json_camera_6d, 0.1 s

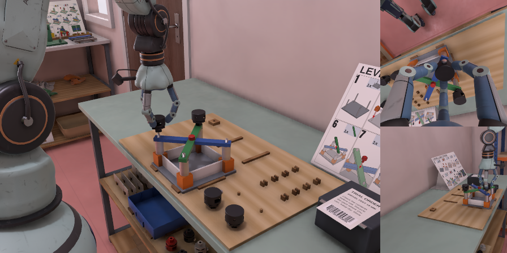R -88 -21 907, 3 91 42, 35 -41 84, 35, tips 0 -23 147, 23 13 146, -23 14 147. Base. Camera 517, -3 -91 -42
{"arm": {"position": [-0.088, -0.021, 0.907], "rotation": [-0.934, -0.124, 0.334, 0.355, -0.406, 0.842], "gripper": 0.035, "thumb": [0.000, -0.023, 0.147], "index": [0.023, 0.013, 0.146], "middle": [-0.023, 0.014, 0.147]}, "base": [0.000, 0.000, 0.000]}

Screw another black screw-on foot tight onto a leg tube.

{"arm": {"position": [-0.088, -0.018, 0.907], "rotation": [-0.934, -0.125, 0.334, 0.355, -0.406, 0.842], "gripper": 0.020, "thumb": [0.000, -0.016, 0.144], "index": [0.017, 0.009, 0.144], "middle": [-0.016, 0.008, 0.144]}, "base": [0.000, 0.000, 0.000]}
